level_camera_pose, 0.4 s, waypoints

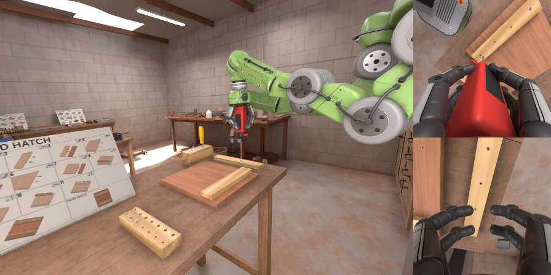R 159 256 981, 0 100 0, 46 0 89, 24, tips 18 -20 130, 18 20 131, -18 20 131, -18 -20 131. L 136 130 779, 3 100 0, -100 3 -7, 18, tips 21 16 144, 18 -18 145, -18 -17 145, -18 18 145. Base. Camera 364, -1 21 98, 100 6 0
R540564495500600500546500589024t500500500i500500500m500500500r500500500 L534532445503600500400503493018t500500500i500500500m500500500r500500500 B500500500

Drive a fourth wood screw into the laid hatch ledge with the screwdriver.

Rt500500501i500501500 L537537448503600501400503493003t497470483i499544472m499543471r499458473
